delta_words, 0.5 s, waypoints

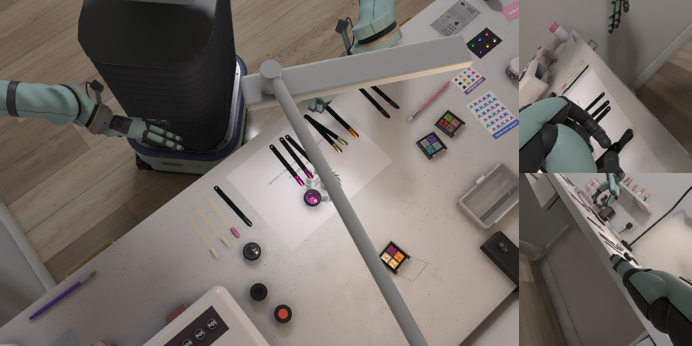R -243 919 401, 33 94 -10, 90 -34 -26, 22, tips 47 87 63, 22 118 85, 4 126 89. L 135 858 462, 0 100 0, 73 0 68, 1, tips 15 -28 91, 15 -47 92, 5 -37 55. Camera 1648, 0 94 34, 100 0 0

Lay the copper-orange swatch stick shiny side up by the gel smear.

R right 0 tipaway 0 open 1t500500501i500502497m500503496 L left 6 up 8 near 191 cw 3 close 1t500496499i500504498m500500500
